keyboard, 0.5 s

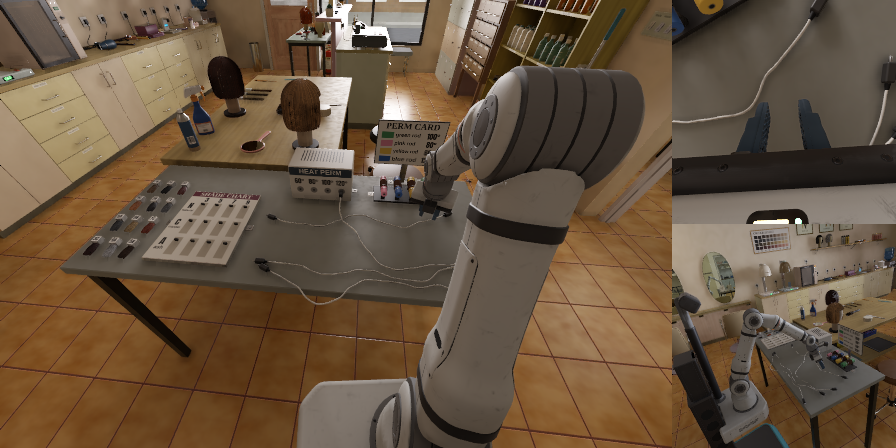R 284 521 586, 17 94 31, 88 0 -48, 29. Base. Camera 609, 0 69 72, 100 0 0

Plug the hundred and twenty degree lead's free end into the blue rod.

> d101 f22 s32 i1 e8
